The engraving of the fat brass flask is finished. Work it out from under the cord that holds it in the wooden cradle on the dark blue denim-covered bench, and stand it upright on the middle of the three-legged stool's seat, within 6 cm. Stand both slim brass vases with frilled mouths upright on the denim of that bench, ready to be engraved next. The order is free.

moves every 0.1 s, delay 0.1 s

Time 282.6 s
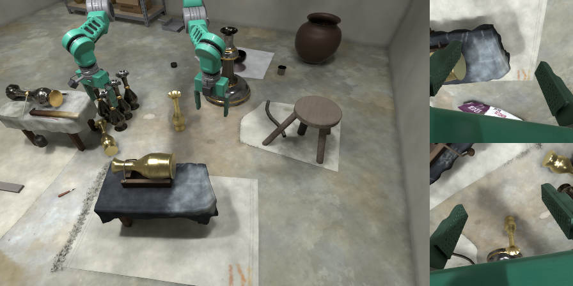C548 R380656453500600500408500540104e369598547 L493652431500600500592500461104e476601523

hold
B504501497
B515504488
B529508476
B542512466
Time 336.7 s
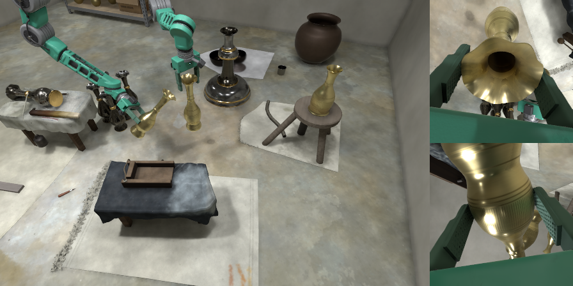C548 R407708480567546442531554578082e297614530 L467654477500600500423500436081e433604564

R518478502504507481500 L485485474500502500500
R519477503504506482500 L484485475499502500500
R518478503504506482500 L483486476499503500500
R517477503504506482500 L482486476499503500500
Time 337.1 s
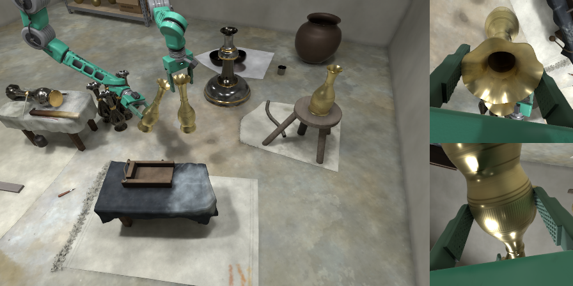C548 R414699481571531437551539577082e300615526 L461648467500600500421500439081e433600556

R517478503505507482500 L483487476500503500500
R517477503505507482500 L484487477
R518477502504506482500 L486488480500502500500
R517478502504506483500 L489490483499502500500
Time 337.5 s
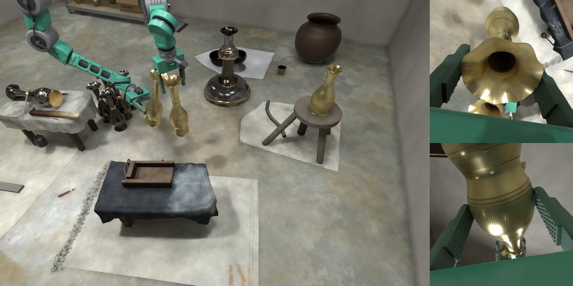C548 R421690482571517432566518573082e305617523 L453644457500600500418500442081e432595548

R513483502503505486500 L492493488
R509487502502504490500 L494495492
R504494501501502495500 L497496495
hold
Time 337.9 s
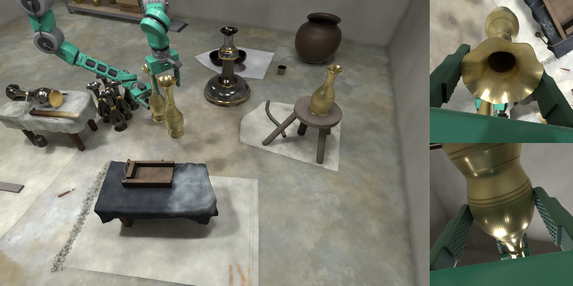C548 R426683483568506427573501568082e311618522 L449641452500600500417500444081e431592544

R500499499499500499500
hold
hold
hold
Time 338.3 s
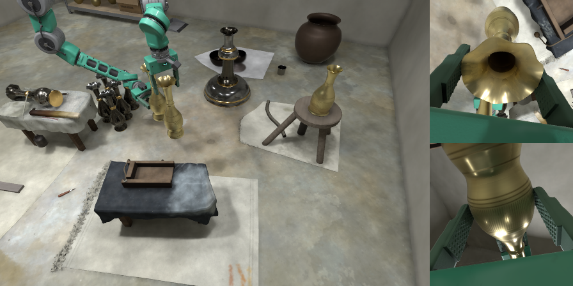C548 R427682483568505426574500568082e312619522 L449641451500600500417500444081e431592543

hold
hold
R501499499
L501499499
R501499499
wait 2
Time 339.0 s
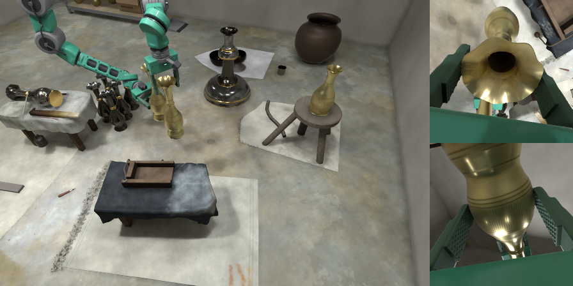C548 R427682483568505426574500568082e312619522 L449641451500600500417500444081e431592543

hold
B502501499
B509502496
B520504492
B530507487
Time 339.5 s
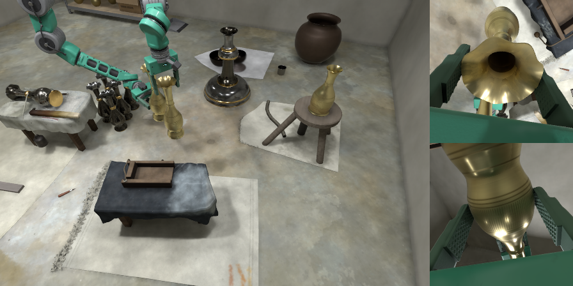C548 R427683483567505426574500567082e313619522 L449641451500600500417500444081e433592542

B540509483
B548510480
B554511477
B559512474
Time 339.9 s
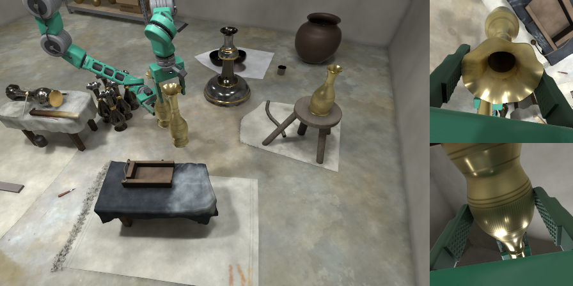C548 R436682469564505423577500564082e324619513 L457641436500600500414500448081e444592528

B562513473
B565514472
B565514472
B564513473
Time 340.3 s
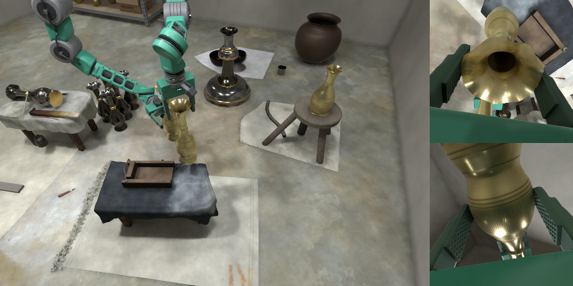C548 R449682445557505418582500557082e341619499 L467641411500600500410500455081e462592504

B562512474
B557512476
B550511478
B542509481
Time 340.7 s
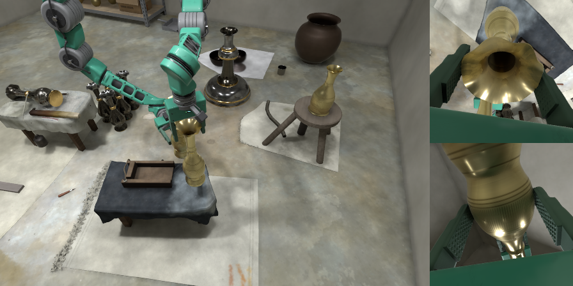C548 R461682420550504414586500550082e357619483 L476640384500600499407500463081e478592478

B534507485
B526505489
B516503493
hold
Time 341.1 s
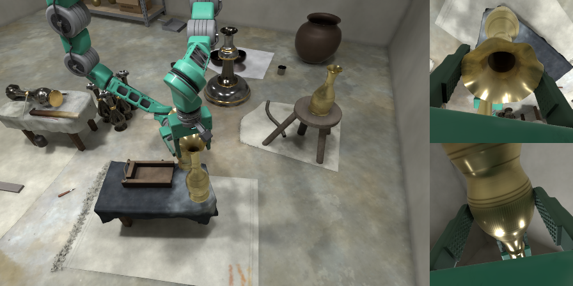C548 R466682405546504411589500546082e365619474 L479640369500600500406500467081e486592463

hold
L498500504
hold
hold
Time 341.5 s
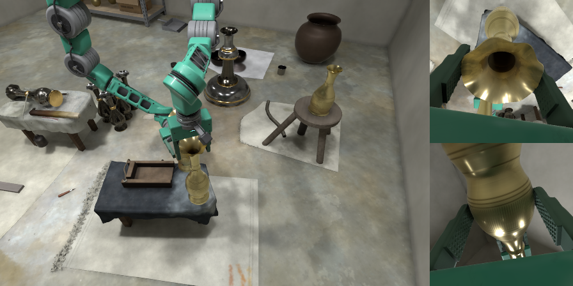C548 R466682405546505411589500546082e366619473 L479641369500600500405500468081e487592462

hold
hold
hold
hold
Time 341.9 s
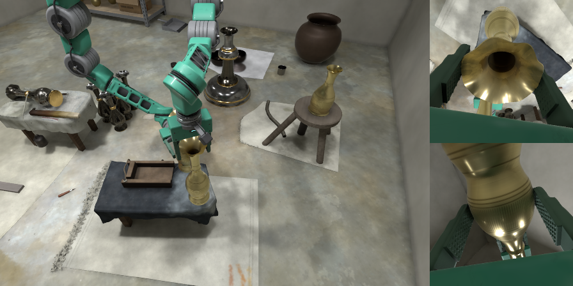C548 R466682404546505411589500546082e366619473 L479640368500600499405500468081e487592461

hold
hold
R500504500 L495501503
R499509502 L487504509
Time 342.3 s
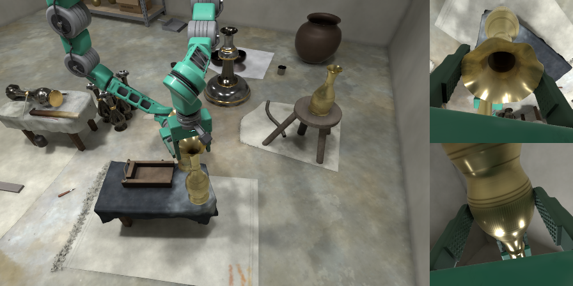C548 R466682405546505411589500546082e366619473 L479640368500600500405500468081e487592461

R498515504499500499500 L478508515
R498518504 L473510518
R498520503499500500500 L476514516
R500519501 L482517512501500500500
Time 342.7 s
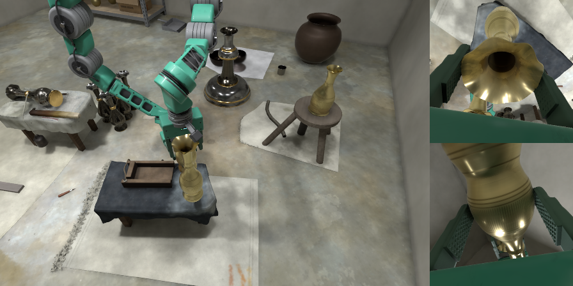C548 R466688406546504411589499546082e370619472 L472644374500600499405500468081e484596466

R500517500 L489519507
R501516500 L495520503
R500515500 L498521501
R500514500 L499521501
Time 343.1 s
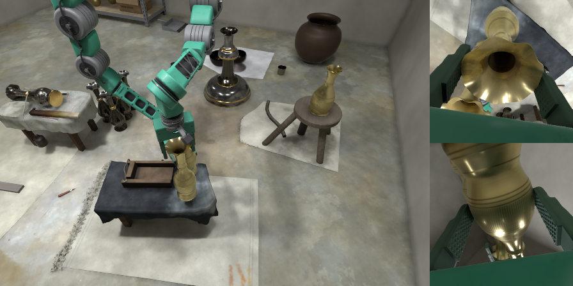C548 R465696406546503411589500546082e377620471 L466652377500600500405500468081e483599470

R500510499 L500518500
R500508499 L500514499
R500506499 L500510499
R500505499 L500507499
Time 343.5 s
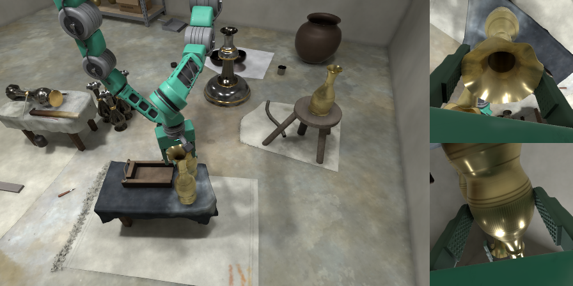C548 R465701407546503411589500546082e384620470 L466660378500600500405500468081e483601470

L501504500
L500501500
R501501499
hold
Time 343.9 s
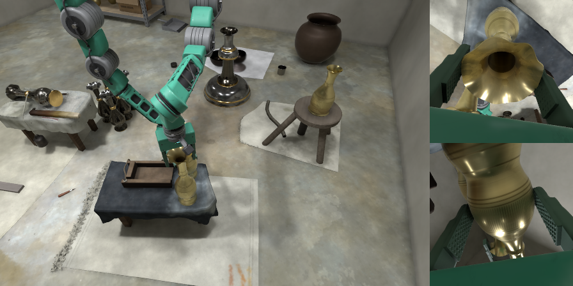C548 R465702407546503411589500546082e386620470 L466662378500600500405500468081e483601471

hold
R500502499500500500522 L501501500500500500523
hold
hold
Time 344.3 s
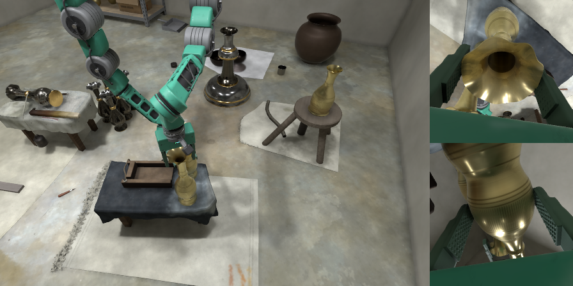C548 R465702407545502411589500545082e387620469 L466662378500600500405500468081e483601471

hold
hold
hold
hold
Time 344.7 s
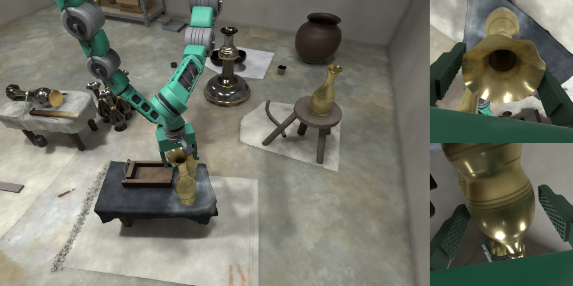C548 R465702406546502411589500546100e388620469 L466662378500600500405500468095e483601471

hold
R498499504 L500495499
R495499510 L500487499
R490498517 L500477500
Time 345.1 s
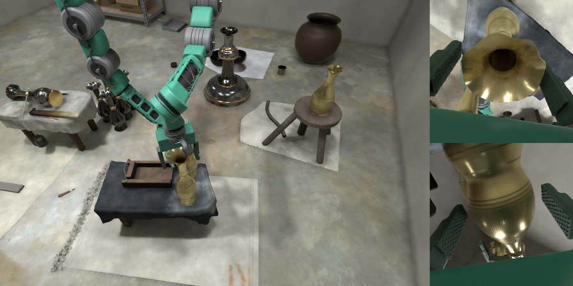C548 R465702407545503411589500545104e387620469 L466662378500600500405500468104e483601471

R487496523 L500469501
R486491526 L499462500
R485486527 L499458500
R484481528 L500455500
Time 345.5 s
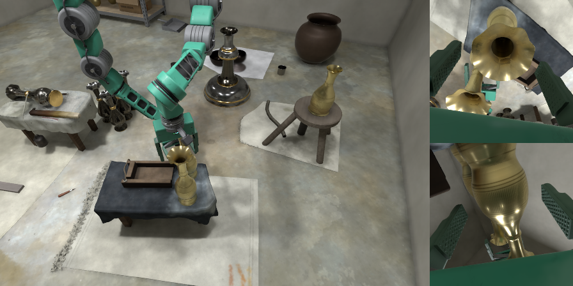C548 R461700416546503411589500546104e379620470 L466650378500600500405500468104e483599470

R483479529 L500454500
R486480526 L500460500
R489484520 L500470500
R494489513 L501481499
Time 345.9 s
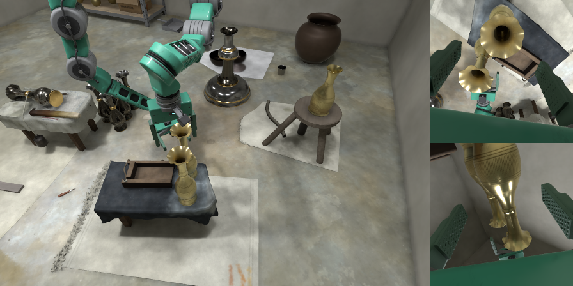C548 R454693427546503411589500546104e367619466 L466632378500600500405500468104e482593468

hold
R500499501500500500500 L500498500
hold
hold
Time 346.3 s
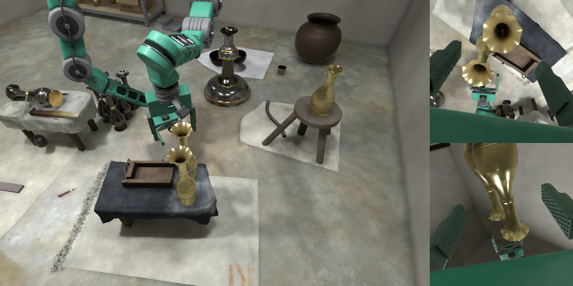C548 R453690431546503411589500546104e364618464 L466627377500600500405500468104e482591467

hold
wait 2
R501500501 L500500501
hold
R500500501
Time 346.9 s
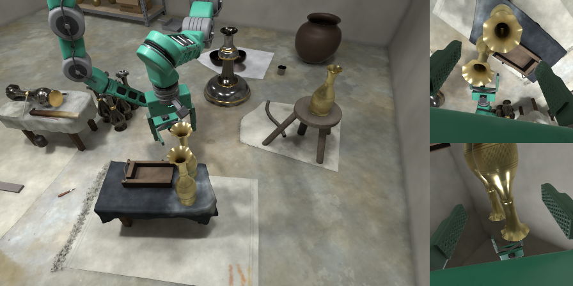C548 R453690431546503411589500546104e364618464 L466627378500600500405500468104e482591467

hold
hold
hold
hold
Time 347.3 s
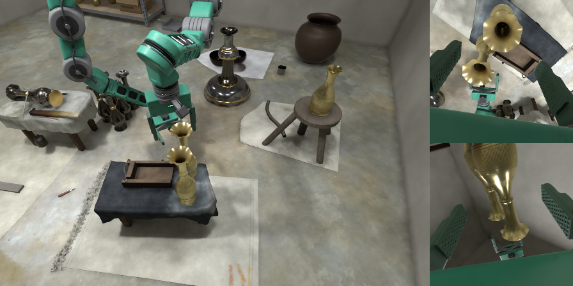C548 R453690431546503411589500546104e364618464 L466627378500600500405500468104e482591467

hold
hold
hold
hold
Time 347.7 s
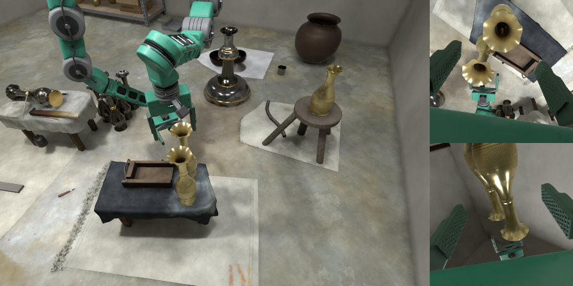C548 R453690431546503411589500546104e364618464 L466627378500600500405500468104e482591467

done
